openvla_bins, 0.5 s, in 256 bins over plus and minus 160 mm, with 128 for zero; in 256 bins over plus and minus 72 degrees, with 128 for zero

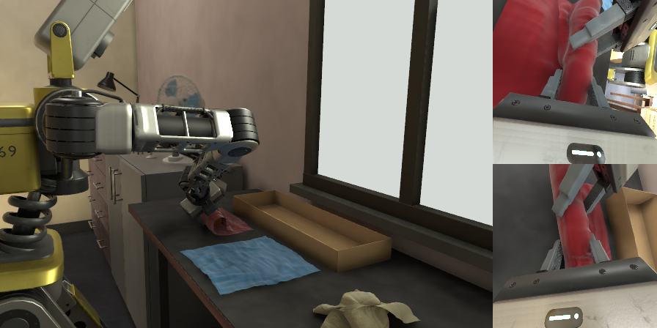R -115 157 1231, 12 56 82, 76 -58 29, 47. L -137 146 1283, -14 80 -58, -75 -47 -47, 47. Base. Camera 414, 1 -98 -18

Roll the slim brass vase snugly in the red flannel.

129 129 128 122 126 138 86 129 129 128 134 130 117 146 128 128 128
